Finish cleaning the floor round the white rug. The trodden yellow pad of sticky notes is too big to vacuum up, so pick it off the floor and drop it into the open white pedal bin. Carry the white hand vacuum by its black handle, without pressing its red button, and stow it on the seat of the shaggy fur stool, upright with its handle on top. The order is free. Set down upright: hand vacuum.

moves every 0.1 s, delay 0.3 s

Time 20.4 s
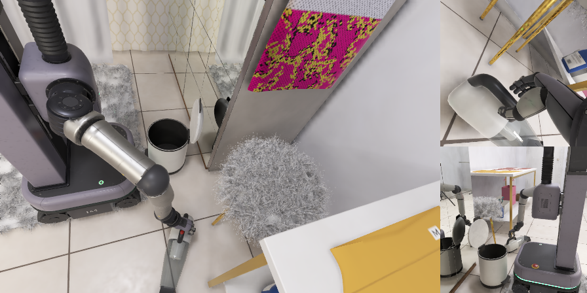C552 R516766324500600500599500486039t513514604i518565605m503567605r490568602e483647321

hold
hold
Rt500504500i500496500m500496500r500496500
Rt500505500i500495500m500495500r500495500
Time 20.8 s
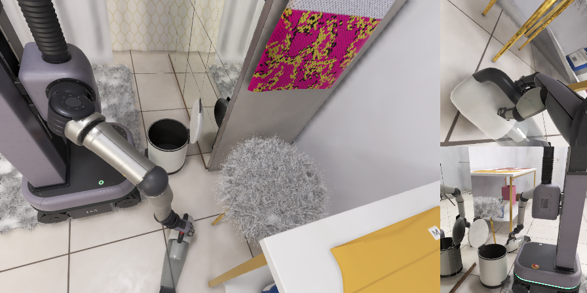C552 R516771324500600500599500485043t513511605i518568605m503567605r490568602e483654324

Rt500505500i500495500m500495500r500495500
Rt500505500i500495500m500495500r500495500
Rt500504500i500495500m500495500r500495500
Rt500504500i500495500m500495500r500495500
Rt500505500i500495500m500495500r500495500
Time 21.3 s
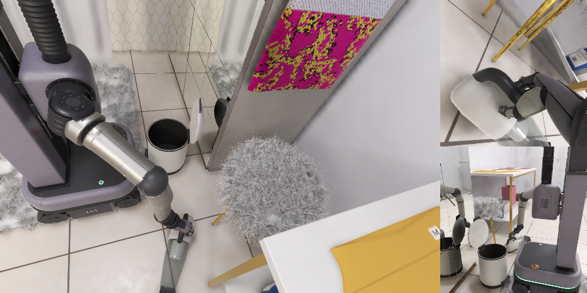C552 R516771324500600500599500485034t513516605i518563605m503562605r490563602e483654324

Rt500505500i500494500m500495500r500495500
Rt500505500i500494500m500495500r500495500
Rt500505500i500494500m500495500r500495500
Rt500505500i500494500m500495500r500495500
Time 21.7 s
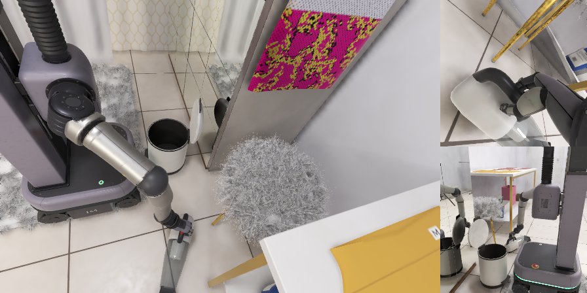C552 R516771324500600500599500485023t513521605i518556605m504556605r490557602e483654324

Rt500506500i500494500m500495500r500495500
Rt500506500i500494500m500495500r500495500
Rt500501500i500494500m500495500r500495500
Ri500496500m500495500r500495500
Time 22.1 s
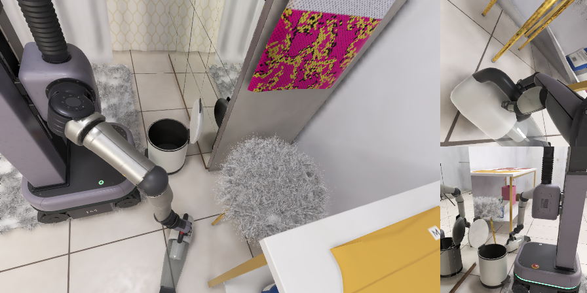C552 R516771324500600500599500485010t513527605i518549606m504550605r490551602e483654324

Rt500510497i499493497m500498499r500492500
Rt502526490i498484493m500496497
Rt505538481i498478489m500493495
R501498500t506538478i499478488m501492495r501493496
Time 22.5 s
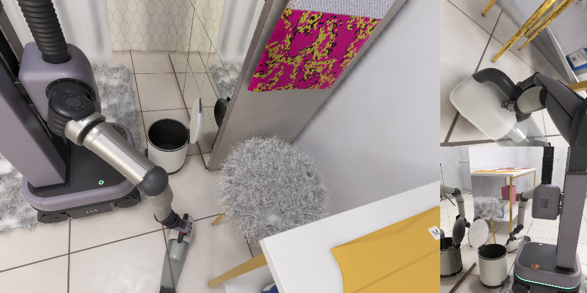C552 R516771324500600500599500485007t513526605i518548607m504544605r490545602e483654324

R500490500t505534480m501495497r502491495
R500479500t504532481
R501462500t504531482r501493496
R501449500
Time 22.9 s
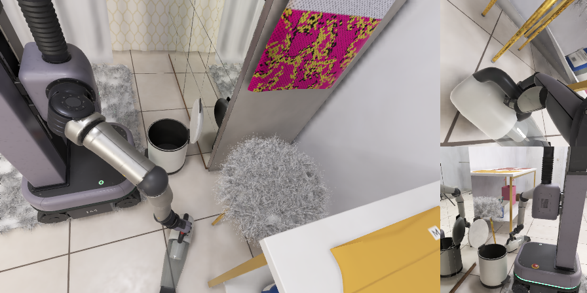C552 R516771324501600500599499486000t514534603i517544605m504538601r489542603e483654324

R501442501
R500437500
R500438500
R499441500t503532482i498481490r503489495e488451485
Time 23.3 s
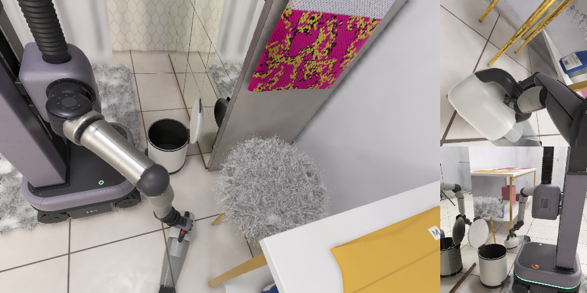C552 R516759324501600500599500486000t514533603i517543604m505538601r489542602e483644320

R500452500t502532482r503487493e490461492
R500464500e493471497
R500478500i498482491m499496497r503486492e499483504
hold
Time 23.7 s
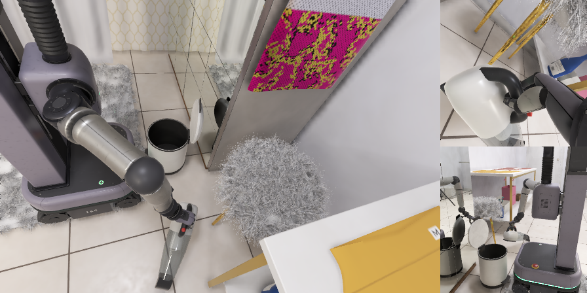C552 R516739324501600501599500485000t514533603i518542604m505538601r489545604e480626313

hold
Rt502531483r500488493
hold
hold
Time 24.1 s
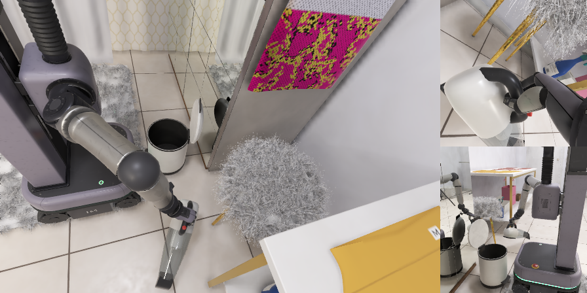C552 R516733324501600501599500485000t514533603i517542604m502539602r492545604e478618311

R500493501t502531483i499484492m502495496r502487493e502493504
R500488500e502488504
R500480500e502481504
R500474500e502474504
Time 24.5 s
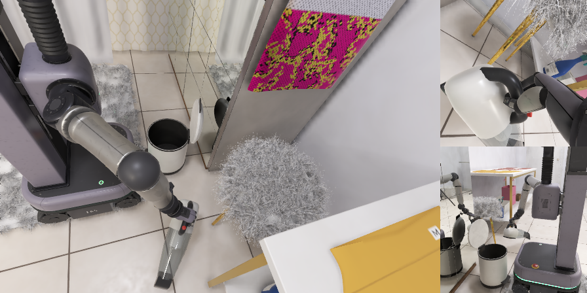C552 R516733324501600501599500485000t514533603i517542604m503539602r489544603e478618311

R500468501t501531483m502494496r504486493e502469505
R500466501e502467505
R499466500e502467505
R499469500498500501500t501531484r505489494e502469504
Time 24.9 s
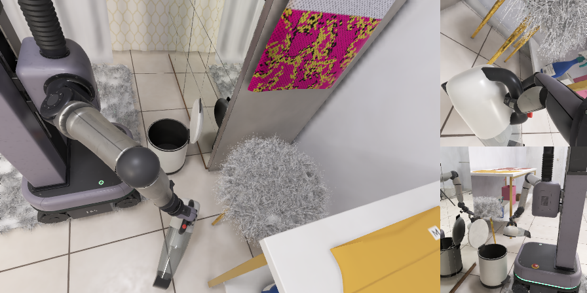C552 R516727324501600501599500485000t513533603i517542604m503538601r488544603e478613311

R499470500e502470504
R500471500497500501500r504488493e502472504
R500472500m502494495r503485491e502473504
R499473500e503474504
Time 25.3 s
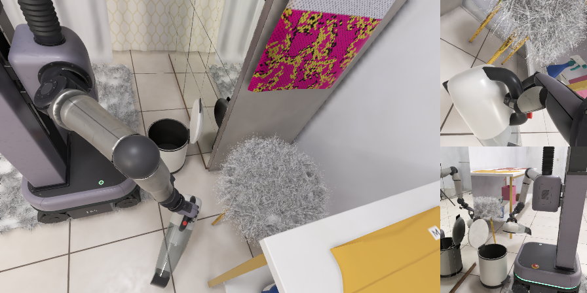C552 R516717324500600501599500486000t513533603i516542604m503538601r488543604e478603312

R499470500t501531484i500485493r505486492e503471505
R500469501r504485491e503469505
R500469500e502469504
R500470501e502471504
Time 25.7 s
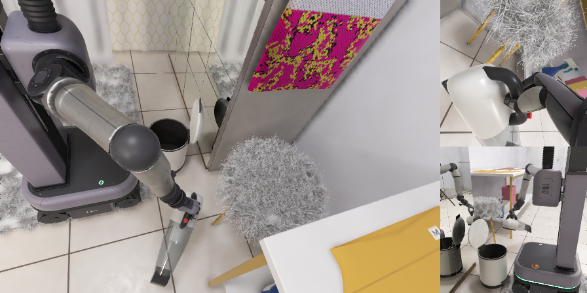C552 R516709324500600500599500485000t513533603i516542604m503538601r488543603e478595311

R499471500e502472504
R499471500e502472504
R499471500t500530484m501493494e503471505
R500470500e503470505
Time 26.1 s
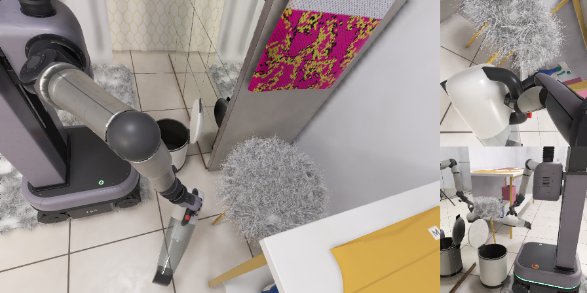C552 R516700324500600500599500486000t513533603i517542604m503538601r489543604e478586311

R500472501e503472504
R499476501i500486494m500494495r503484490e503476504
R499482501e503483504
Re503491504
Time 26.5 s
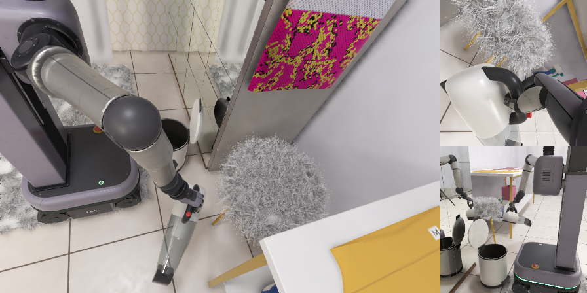C552 R516691324500600500599500485000t513533603i517542604m504538601r489544604e478577312

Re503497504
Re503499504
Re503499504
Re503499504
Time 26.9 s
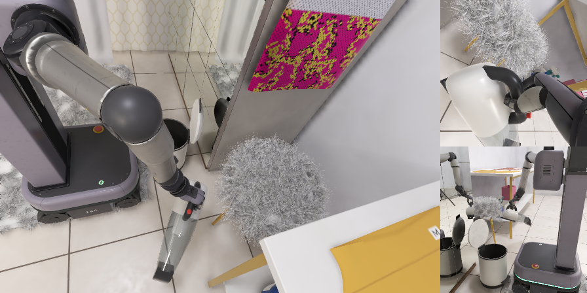C552 R516687324500600500599500485000t513533603i516542604m504538601r490544603e478571312

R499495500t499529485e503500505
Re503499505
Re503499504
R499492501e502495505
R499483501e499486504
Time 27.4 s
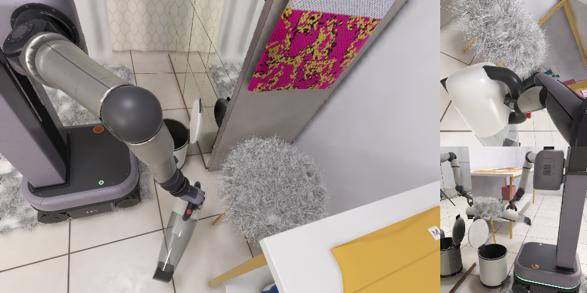C552 R516687324500600500599500485000t513533603i516542604m504538601r490544603e478571312

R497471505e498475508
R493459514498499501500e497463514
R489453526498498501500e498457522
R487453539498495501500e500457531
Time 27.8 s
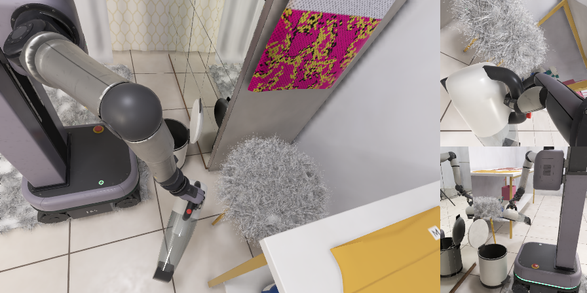C552 R516685324500600500599500486000t513533603i516542604m504538601r490544603e478570312

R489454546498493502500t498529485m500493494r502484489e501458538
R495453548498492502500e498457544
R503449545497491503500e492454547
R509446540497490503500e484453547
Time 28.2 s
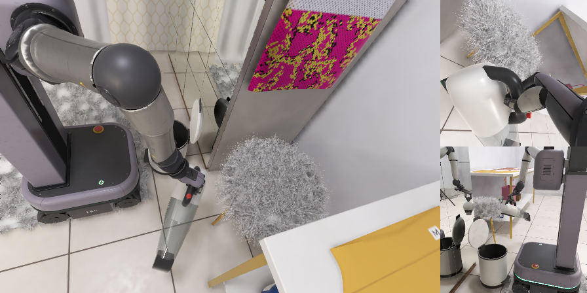C552 R513670334500600500599500489000t513533603i516542604m504538601r490543603e477557316

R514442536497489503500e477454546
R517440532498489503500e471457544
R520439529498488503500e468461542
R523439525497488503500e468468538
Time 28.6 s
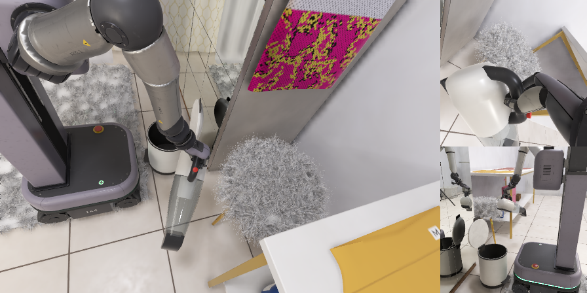C552 R515654349498600498600502500000t513533603i516542604m504538600r490544603e475542330

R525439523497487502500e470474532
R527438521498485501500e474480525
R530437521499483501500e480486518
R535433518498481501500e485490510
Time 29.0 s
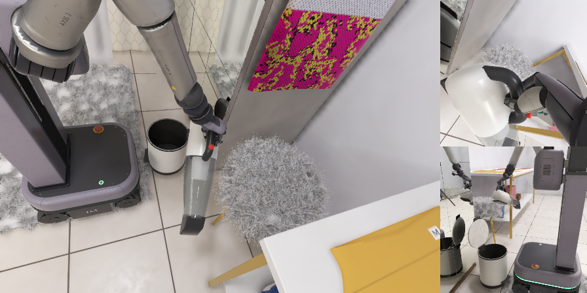C552 R522635358494600496599506514000t512533603i516542604m504538600r490544603e465528342

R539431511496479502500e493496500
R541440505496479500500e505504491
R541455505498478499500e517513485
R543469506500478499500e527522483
